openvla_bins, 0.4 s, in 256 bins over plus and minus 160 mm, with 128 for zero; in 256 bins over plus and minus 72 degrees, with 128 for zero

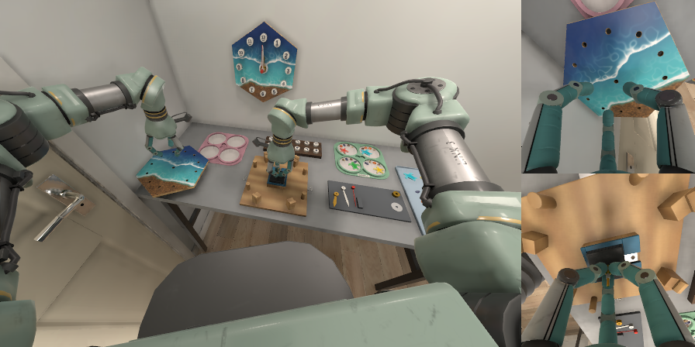R 67 -3 656, 0 65 76, 82 -44 38, 3, tips 0 -10 146, 9 5 146, -7 4 147. L -340 -88 645, -18 58 79, 91 41 -10, 48, tips 0 32 147, 27 -16 147, -28 -16 147. Base. Camera 560, 0 -65 -76

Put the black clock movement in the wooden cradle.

128 128 128 128 128 128 34 128 117 129 138 134 129 116 134 129 128 128 128 128 128 128 86 128 128 128 128 128 128 128 128 128 128 128 128
